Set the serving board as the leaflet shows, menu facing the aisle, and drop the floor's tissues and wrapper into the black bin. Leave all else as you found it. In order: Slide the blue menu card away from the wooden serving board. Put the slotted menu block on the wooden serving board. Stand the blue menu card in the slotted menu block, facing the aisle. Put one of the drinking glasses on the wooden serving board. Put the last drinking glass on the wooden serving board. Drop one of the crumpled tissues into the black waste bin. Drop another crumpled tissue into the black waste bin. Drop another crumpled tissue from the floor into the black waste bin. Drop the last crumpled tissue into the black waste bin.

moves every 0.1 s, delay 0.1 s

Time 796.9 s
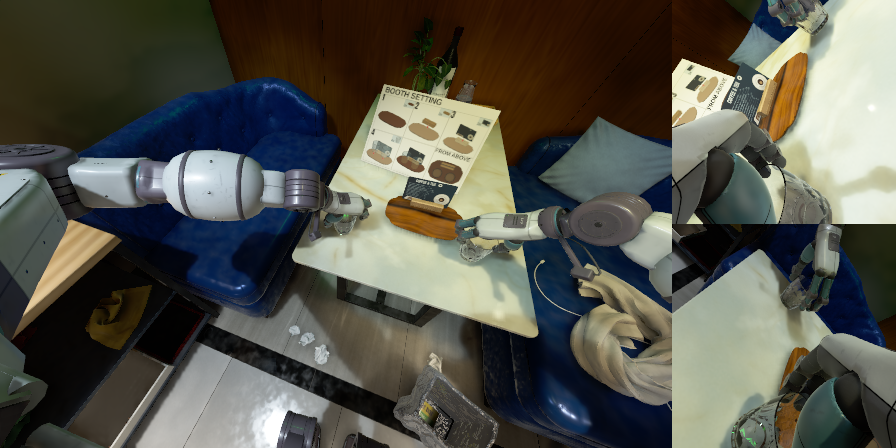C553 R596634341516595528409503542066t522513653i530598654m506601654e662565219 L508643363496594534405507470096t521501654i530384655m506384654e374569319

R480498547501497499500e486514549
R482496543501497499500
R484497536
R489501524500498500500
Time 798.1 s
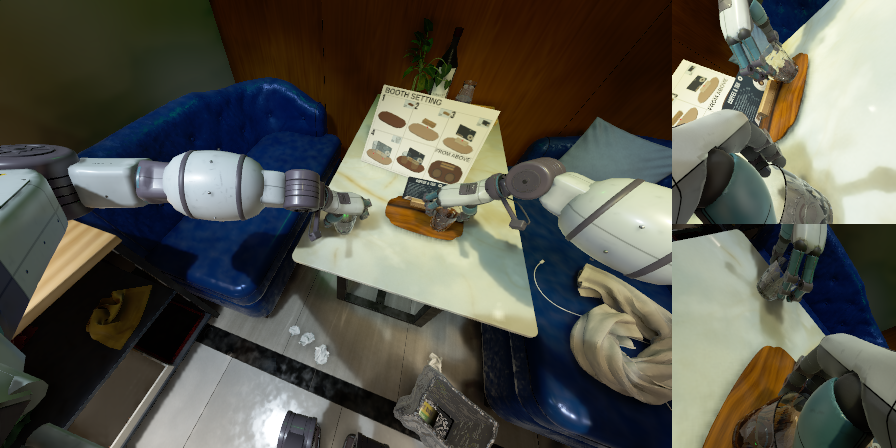C553 R586639364515594530407503537066t522512653i530597654m506600654e654574242 L508643363496594535405507470096t521500654i530384655m506384654e374569319

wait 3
Rt500507500i500497500m500498500 Lt500499500i500502500m500503500
R501504500t500499500i500499500m500499500 Lt500497500i500504500m500505500
Ri500501500m500501500 Lm500505500
R501503500 Li500504500m500505500
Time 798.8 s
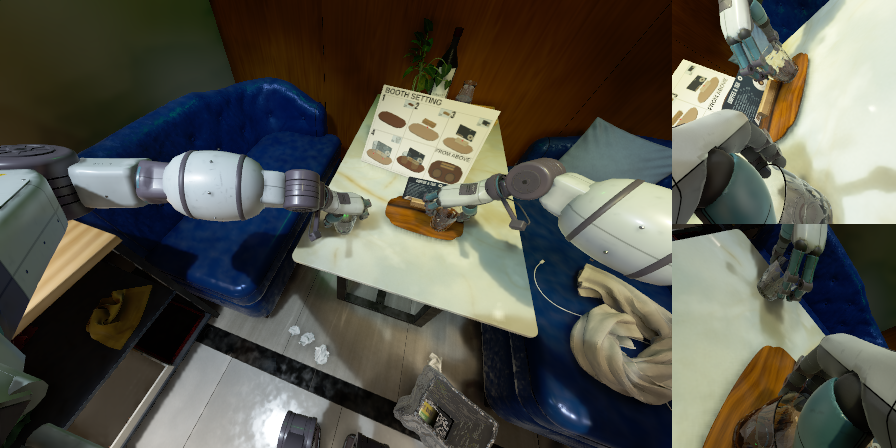C553 R586639364515594530407503537068t522510653i530598654m506600654e654574242 L508643363496594535405507470090t521498654i530388655m506388654e374569319

R501501500t500499500i500501500m500502500 Lt500498500i500504500m500505500
R500498500i500502500 Lm500505500
R499495499t500495500i500506500m500505500 Lt500498500i500504500m500505500
R499491497t500493500i500513500m500509500 Lt500498500i500504500m500505500
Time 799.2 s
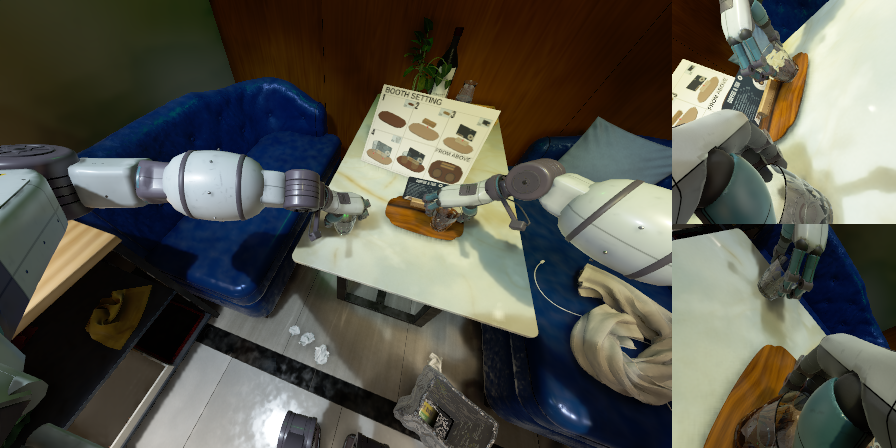C553 R586639364515594529407503537071t521510653i530600654m506602654e654573242 L508643363496594535405507470084t521496654i529391655m506393655e374569319

R498483495t500491500i500513500m500511500 Li500504500m500505500
R496475491t500493500i500510500m500509500e506487494 Lt500498500i500504500m500505500
R492469482500499501500t500497500e508483490 Lt500498500i500504500m500505500
R489469472499497501500 Li500504500m500505500
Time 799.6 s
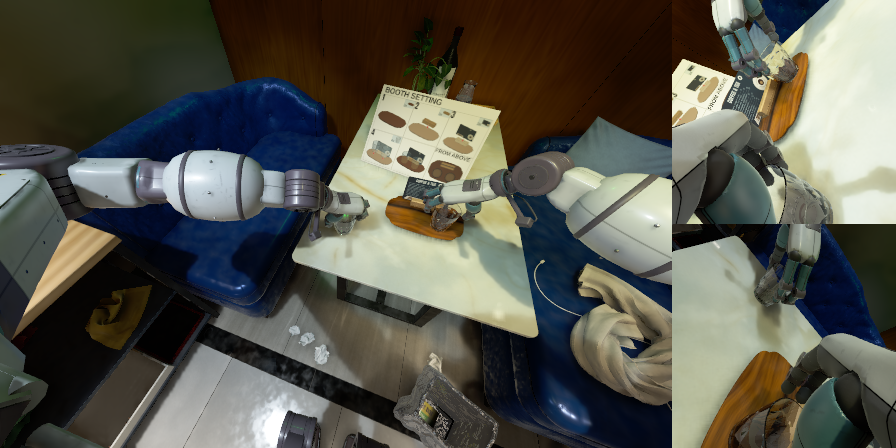C553 R585631361515594530407503537093t521500653i530614654m506614654e656569239 L508643363496594535405507470076t521494654i529396655m506399655e374569319

R487482460499494501500 Lt500497500i500504500m500499500
R486497453499492502500 Li500504500m500498500
R486507449498491503500 Lt500497500i500505500
R486508449498491503500e509494469 Lt500497500i500505500
